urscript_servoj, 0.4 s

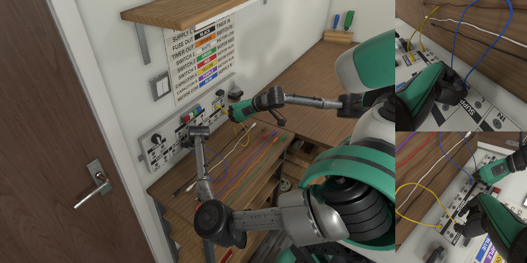R joints 39 40 -43 120 18 -70 -43, 551 -147 185, 75 -46 -48, 35 89 -30, 8, tips 15 31 125, 15 63 125, 6 43 74, -10 41 66, -21 39 59. L joints 59 28 -59 83 47 -53 -75, 650 73 115, 80 20 -57, 7 91 42, 0, tips 15 -38 123, 16 -59 125, 6 -44 63, -10 -43 56, -22 -42 51. Torso joints 283. Base. Camera 26 596 831, 56 -54 -63, -74 -66 -9
servoj([0.6789, 0.6997, -0.7481, 2.0993, 0.3151, -1.2207, -0.7461]) # right
rq_move(235) # right
set_thumb([0.015, 0.031, 0.125]) # right
set_index([0.015, 0.063, 0.125]) # right
set_middle([0.006, 0.043, 0.074]) # right
set_ring([-0.010, 0.041, 0.066]) # right
set_little([-0.021, 0.039, 0.059]) # right
servoj([1.0300, 0.4887, -1.0345, 1.4513, 0.8230, -0.9174, -1.3032]) # left
rq_move(255) # left
set_thumb([0.015, -0.038, 0.123]) # left
set_index([0.016, -0.059, 0.125]) # left
set_middle([0.006, -0.044, 0.063]) # left
set_ring([-0.010, -0.043, 0.056]) # left
set_little([-0.022, -0.042, 0.051]) # left
set_torso([0.283])
set_base([0.000, 0.000, 0.0000])

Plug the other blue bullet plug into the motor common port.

servoj([0.6619, 0.7028, -0.7407, 2.1117, 0.2740, -1.2226, -0.7097]) # right
rq_move(236) # right
set_middle([0.006, 0.043, 0.073]) # right
servoj([1.0051, 0.5442, -1.0368, 1.5706, 0.7845, -0.9462, -1.2297]) # left
rq_move(246) # left
set_thumb([0.015, -0.035, 0.123]) # left
set_index([0.016, -0.061, 0.125]) # left
set_middle([0.006, -0.045, 0.063]) # left
set_little([-0.021, -0.042, 0.052]) # left
set_base([0.000, 0.000, -0.0002])
